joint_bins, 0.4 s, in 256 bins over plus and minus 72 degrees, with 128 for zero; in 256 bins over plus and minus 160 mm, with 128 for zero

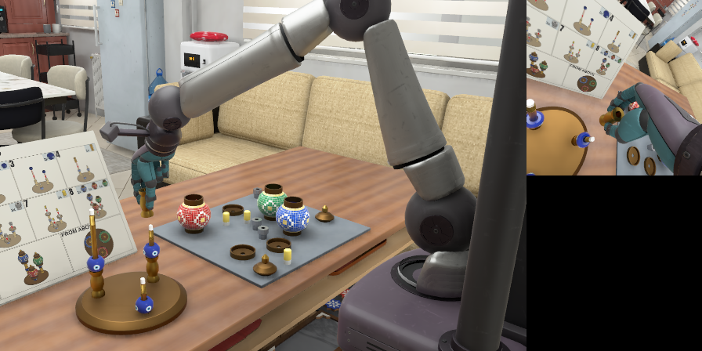R joints -12 28 14 92 -50 42 76, 602 159 179, 0 0 -100, 94 -34 0, 18, tips 15 29 124, 23 63 126, 6 62 125, -10 42 57, -22 41 52. Torso joints 594. Base. Camera -220 772 566, 61 -73 -31, -76 -65 2

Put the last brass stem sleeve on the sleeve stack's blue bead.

129 128 142 116 139 130 98 10 128 128 128 128 128 128 128 128 128 128 128 128 128 128 128 128 128 128 128
